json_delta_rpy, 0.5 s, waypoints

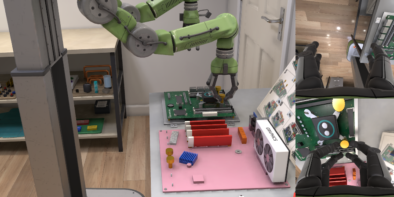R 538 -1 66, 0 -2 -100, 100 -3 0, 25, tips 16 -21 146, 18 20 146, -18 9 146, -18 -12 146. L 435 357 168, 0 0 -100, 13 -99 0, 126, tips 18 74 147, 18 -74 147, -18 -74 147, -18 74 147. Base. Camera 368 -1186 588, -8 91 -41, 100 7 -4

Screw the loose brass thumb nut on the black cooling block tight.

{"right": {"position": {"x": 0.3, "y": -0.3, "z": -0.6}, "rotation": {"roll": 0.0, "pitch": 0.0, "yaw": 0.1}, "grip": 0.22, "thumb": {"thumb_x": 1.7, "thumb_y": -1.1, "thumb_z": 0.7}, "index": {"index_x": 0.0, "index_y": 1.4, "index_z": 0.7}, "middle": {"middle_x": 0.0, "middle_y": 12.4, "middle_z": 0.9}, "ring": {"ring_x": 0.0, "ring_y": -10.7, "ring_z": 1.0}}, "left": {"position": {"x": -0.1, "y": -0.1, "z": 0.1}, "rotation": {"roll": 0.1, "pitch": 0.0, "yaw": 0.0}}}
